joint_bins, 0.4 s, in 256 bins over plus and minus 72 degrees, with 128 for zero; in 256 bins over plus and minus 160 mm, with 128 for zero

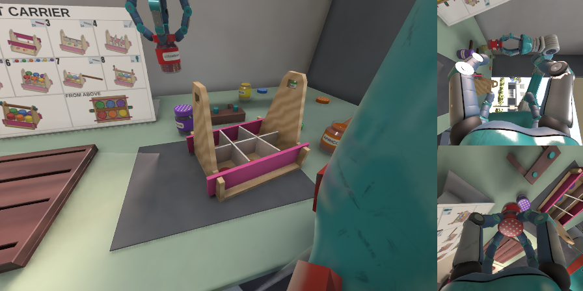R joints 112 71 -102 108 -67 75 93, 448 -262 181, 2 3 -100, -76 64 1, 35, tips 0 -23 122, 24 0 121, 0 26 122, -25 0 122. L joints 30 24 -27 124 78 -44 -160, 388 -20 216, 17 -98 0, 70 12 71, 91, tips 0 52 123, 52 0 123, 0 -52 123, -52 0 123. Torso joints 395. Base. Head -49 38. Camera 134 -65 183, 52 -60 -61, -75 -66 0

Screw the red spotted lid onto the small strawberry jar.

133 112 144 126 137 139 64 40 128 128 128 128 129 128 128 128 128 128 128 128 128 128 128 128 128 128 128 185 128 128 128 128 128 128 128 128 128 128 128 128 128 128 128 128 128 128
